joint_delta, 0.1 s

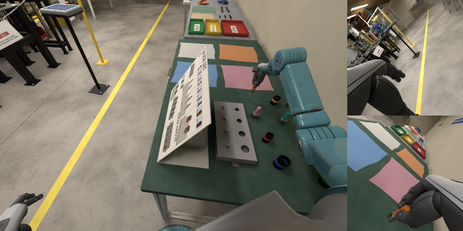R joints 33 42 10 79 23 -75 16, 537 -589 959, 6 -4 -100, 83 -55 7, 5, tips 16 38 124, 21 57 125, 4 59 125. L joints -35 48 2 137 -2 -50 53, 332 333 852, 20 2 -98, -97 -10 -20, 96, tips 15 12 123, 21 -106 124, 4 -106 125. Torso joints 337. Base. Head -20 49. Camera 131 -27 1390, 62 -23 -75, -35 -94 0

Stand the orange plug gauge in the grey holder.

R461493512588493451537495t501518493i499488496m501494497 B500500500 E499500
